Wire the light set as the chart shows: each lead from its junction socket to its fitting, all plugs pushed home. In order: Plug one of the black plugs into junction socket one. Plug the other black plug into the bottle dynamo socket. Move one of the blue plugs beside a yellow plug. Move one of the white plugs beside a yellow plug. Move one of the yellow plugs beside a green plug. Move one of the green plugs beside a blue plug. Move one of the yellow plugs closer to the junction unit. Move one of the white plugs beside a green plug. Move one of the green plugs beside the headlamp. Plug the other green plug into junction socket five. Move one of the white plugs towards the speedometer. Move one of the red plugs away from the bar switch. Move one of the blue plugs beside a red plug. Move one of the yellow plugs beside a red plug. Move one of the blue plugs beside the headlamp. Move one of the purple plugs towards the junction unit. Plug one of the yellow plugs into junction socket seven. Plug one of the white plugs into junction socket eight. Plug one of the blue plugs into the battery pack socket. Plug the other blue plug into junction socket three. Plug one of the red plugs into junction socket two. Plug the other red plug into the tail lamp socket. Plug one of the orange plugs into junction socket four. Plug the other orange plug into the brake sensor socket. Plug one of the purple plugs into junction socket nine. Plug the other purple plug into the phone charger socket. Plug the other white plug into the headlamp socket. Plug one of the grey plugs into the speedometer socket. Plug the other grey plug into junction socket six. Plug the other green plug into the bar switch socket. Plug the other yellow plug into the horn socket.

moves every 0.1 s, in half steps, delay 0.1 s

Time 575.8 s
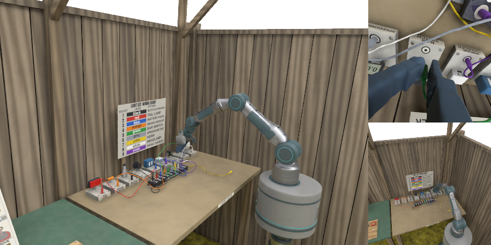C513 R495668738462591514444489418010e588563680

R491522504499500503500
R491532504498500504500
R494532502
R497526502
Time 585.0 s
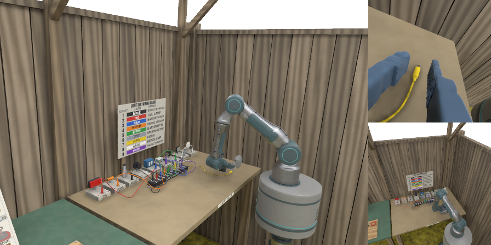C513 R590678702558537573580489441034e575562650

hold
hold
hold
hold
hold
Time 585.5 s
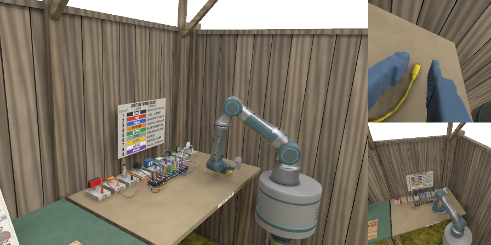C513 R590680702558535574581487443034e573565650

R503500502
hold
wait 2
R505506512500504500482
R506514522502508501500
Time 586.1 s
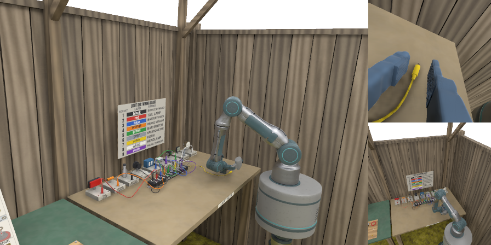C513 R590680703558535574581487443034e573565650

R508522527502510501500
R505522523499508502500
R506522514499506502500
R506520505
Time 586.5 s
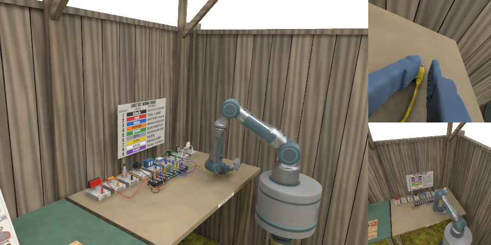C513 R591685708562535570577487438016e571569656

R506516501
R503510499
hold
R503504499500500500494
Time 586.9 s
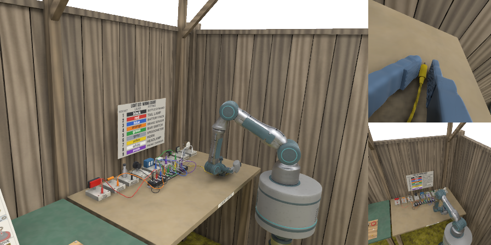C513 R592688708563535569577488437016e570572657

hold
hold
R504502497498500499497
hold
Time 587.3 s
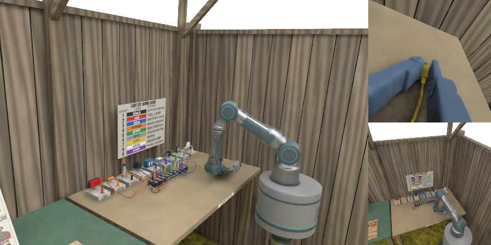C513 R591688709563535570577488437011e570573657

R504502497497500501500
hold
hold
R503492499
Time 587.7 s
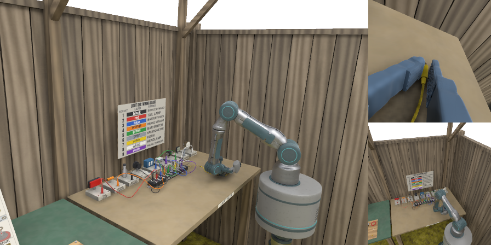C513 R591688709563535570577488437010e570573657

R503482499
R500472500
R496464500500502504500
R485452503500506509500
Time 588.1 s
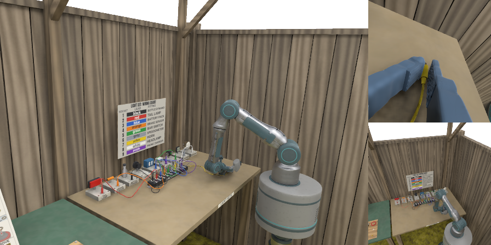C513 R591685708563536569577488437010e571570657

R473442509499512515495
R456446517497518523500
R440456529495522529500
R429466536496524530500
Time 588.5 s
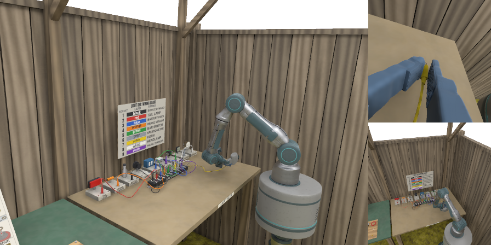C513 R585675710564544564572495431010e579559657

R422470540498524530500
R420472540498522532500
R421470542498522532500
R421470542497522532500
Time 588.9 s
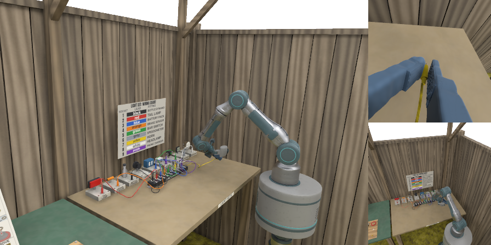C513 R569668718563559551558507419010e584556662

R420472542497522531500
R420472543497522531500
R420470542497522532500
R419470539498522532500
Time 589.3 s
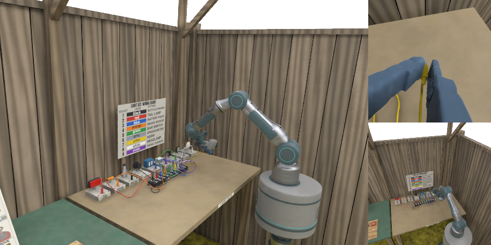C513 R552662727555574539541516410010e585558668

R417472534497522531500
R418476517496522531500
R418476499497522533500
R417478474499522533500
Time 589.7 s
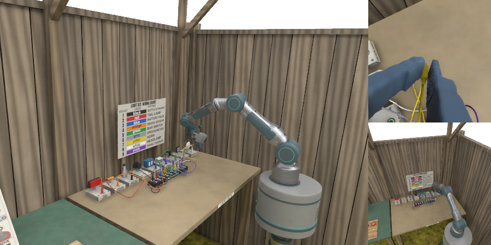C513 R534657734543586528521520404010e583563673

R415480457497524531500
R416482448497524531500
R416482447496522532500
R415480447497522532500
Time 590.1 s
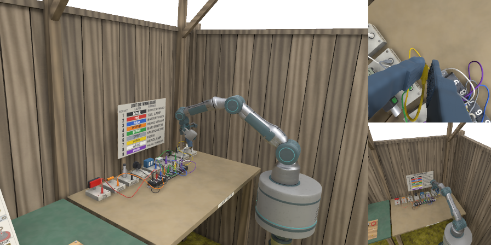C513 R516653727526594520499521402010e580566671

R414480450495524533500
R415482449496524533500
R418484446496522533500
R422488439495522534500
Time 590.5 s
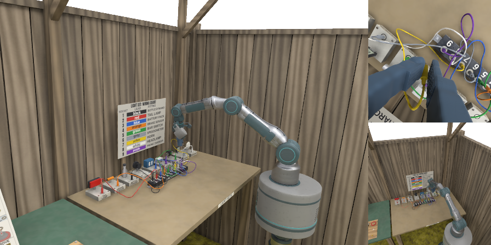C513 R497649717507599515478516404010e578567668

R429494433496522534500
R436502429496522532500
R442506425496522530500
R449508429496520529500
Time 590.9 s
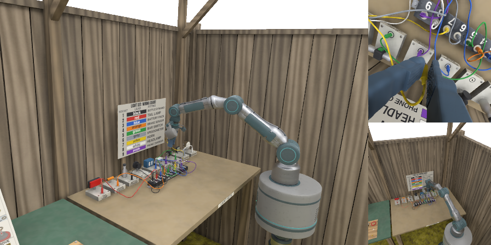C513 R481648704487598513460507409010e577564662

R456506435496518527500
R461508441497516524500
R466504448497514523500
R476502463498510515500
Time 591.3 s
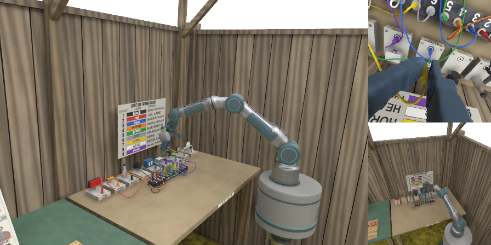C513 R471650690471595514447496415010e577561655

R486500478499506510500
R495500492
R501498497499500503500
hold
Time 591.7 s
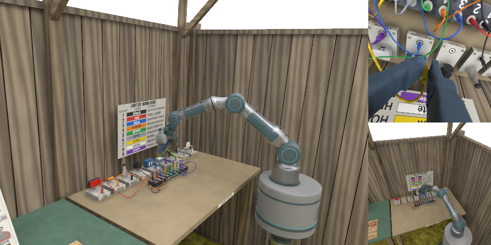C513 R466651684464592515443491418010e577560652

hold
hold
hold
R488504489
R470512476
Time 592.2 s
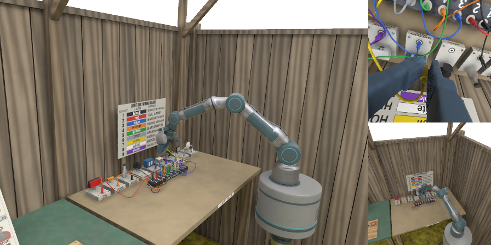C513 R466651684463592514443490418010e577560652

R453522464501500502500
R446524457501500504500
R446528457501500504500
R448530460501500504500
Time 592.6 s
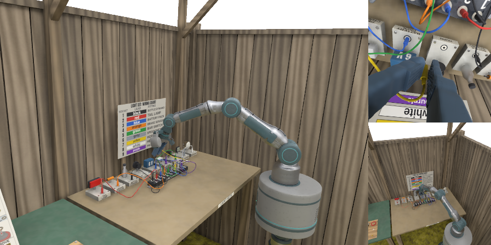C513 R457655677463592515443490418010e571568650

R458540472
R469548482
R479550490
R487548494
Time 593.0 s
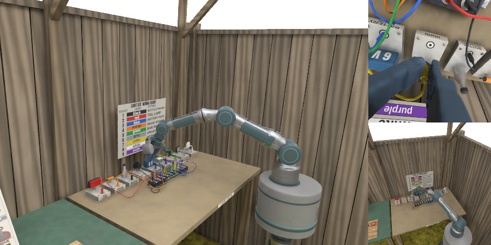C513 R447664671462591515443490418010e563580647

R492544498
R497538502
R499528503
R503516501
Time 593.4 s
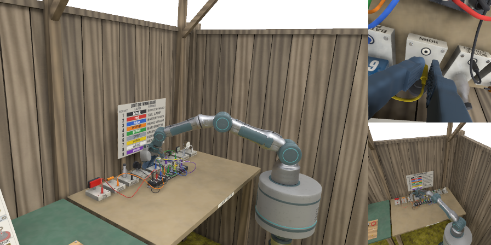C513 R445674670462591515443489418010e560588647

R503506501
hold
hold
hold
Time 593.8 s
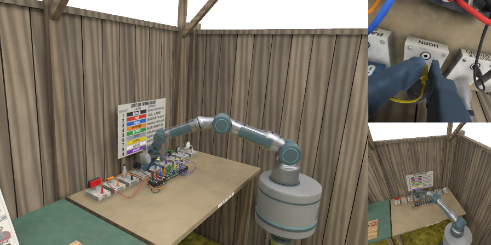C513 R444677670461591515443489418010e560589647

hold
hold
R506494501
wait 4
R504500499501500502500
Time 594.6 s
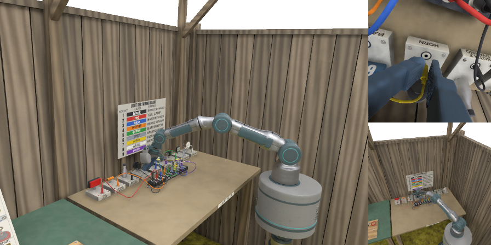C513 R445677671461591515443489418010e560589647

R504506499
R503508498
R503508498501500502500
R506506498
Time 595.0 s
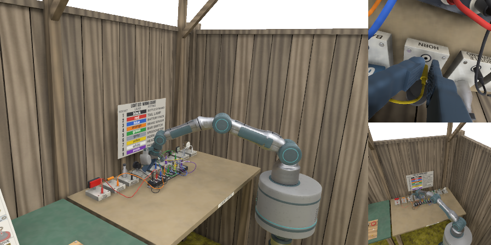C513 R445679670461591515443489418010e560589647

R506508498
R504508499
R503510501
R503508501499500498500
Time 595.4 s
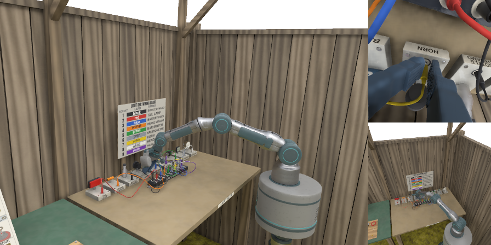C513 R445681670460590516443489418010e560589646

R504508499498500497500
R504512499497498495500
R507516500497498495500
R507518500497500495500
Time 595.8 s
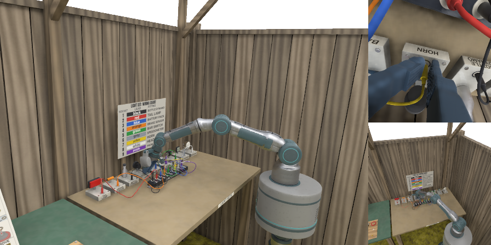C513 R445682670462591515444490418010e559591647

R509522499497500495500
R509526499
R509528499
R509528499
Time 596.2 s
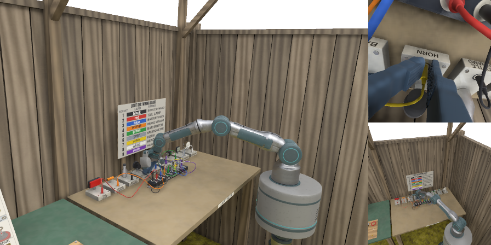C513 R445683670463592514444489418010e558593647

R511532498
R511536498
R512542497
R512546497
R512552497
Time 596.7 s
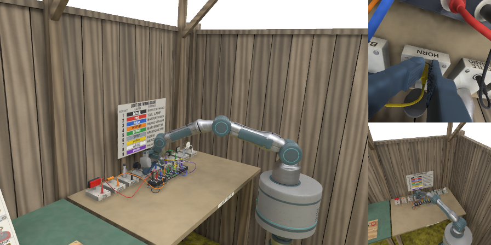C513 R445683670462591514444489418010e558594647

R503498501498500497500
hold
hold
hold
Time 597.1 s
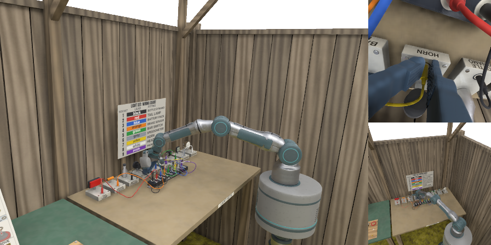C513 R445683670463592514444490418010e558594647

hold
hold
R508500497499500498510
hold
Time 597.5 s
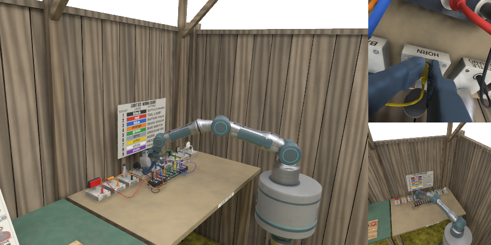C513 R445683670463592514444489418010e558593647

hold
hold
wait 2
R504496500
R506496498
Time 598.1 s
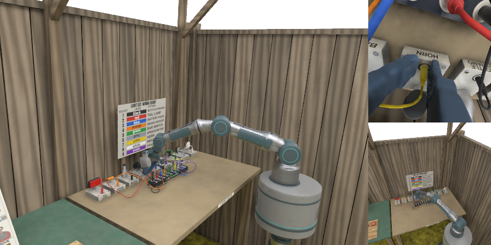C513 R445684670464592513444489418020e558593647

R507488496
R513472494501502502500
R522452493506506506500
R530432490513510508500
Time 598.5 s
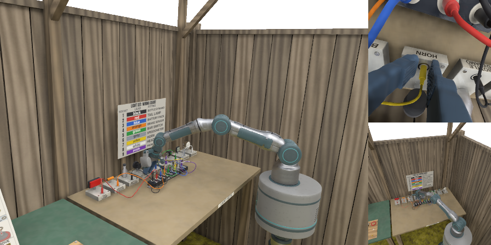C513 R446682669463592514443490418020e559590647

R537418487518512512500
R543412485521514517500
R551412477523516518540
R555416470524516517500
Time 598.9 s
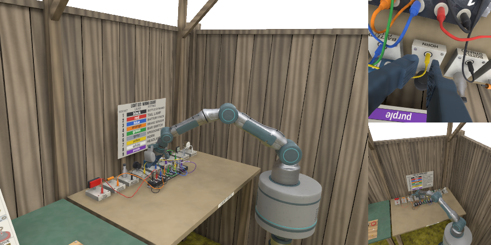C513 R453666667457586528437494422020e568571640

R557420463524516516500
R559424461523518517500
R559424461525518518500
R561424462525518517500
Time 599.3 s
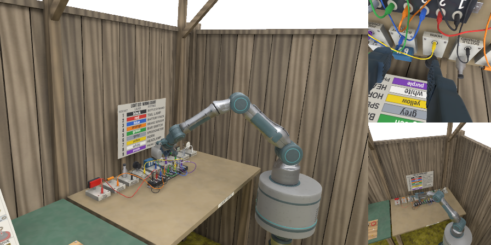C513 R465650659451574547429498430060e579555631

R558426462523518516500
R555432463521516516500
R546444471520514514500
R533460481512510510500
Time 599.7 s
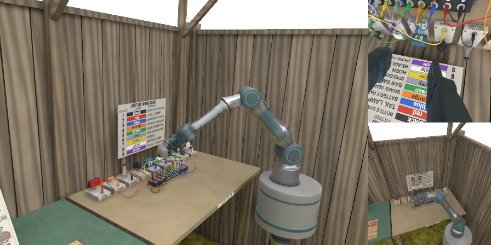C513 R477635651449558564421499438060e589546622

R520476490506506505500
R510488497503504502500
hold
hold
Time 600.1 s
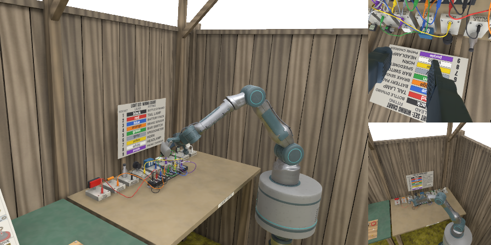C513 R481629648450551570418499442060e592544619

hold
hold
hold
hold
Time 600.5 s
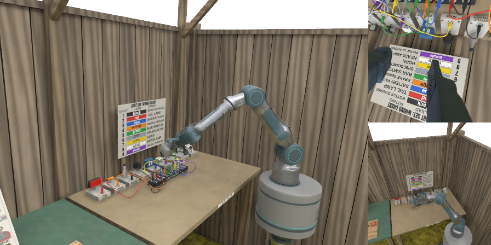C513 R481629648450551570418499442060e592545619

hold
hold
hold
hold
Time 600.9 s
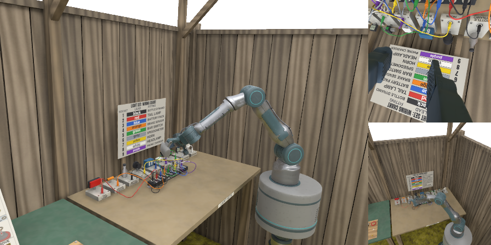C513 R481629648450551570418499442060e592545619

done
